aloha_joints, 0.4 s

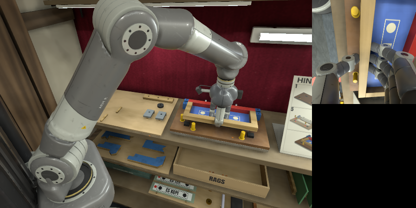R joints 31 30 34 93 -33 69 -53, 644 -44 91, 7 6 -100, 77 63 9, 18, tips 0 -21 174, 30 20 178, 0 20 178, -30 20 178. Torso joints 628. Camera 116 -448 582, 42 73 -54, 85 -52 -5
[0.544, 0.520, 0.587, 1.622, -0.582, 1.200, -0.920, 0.12, 0.000, -0.021, 0.174, 0.030, 0.020, 0.178, 0.000, 0.020, 0.178, -0.030, 0.020, 0.178, 0.628]

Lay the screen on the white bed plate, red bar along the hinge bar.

[0.542, 0.538, 0.580, 1.646, -0.574, 1.144, -0.897, 0.02, 0.000, 0.001, 0.166, 0.030, 0.005, 0.172, 0.000, 0.006, 0.172, -0.030, 0.006, 0.173, 0.628]
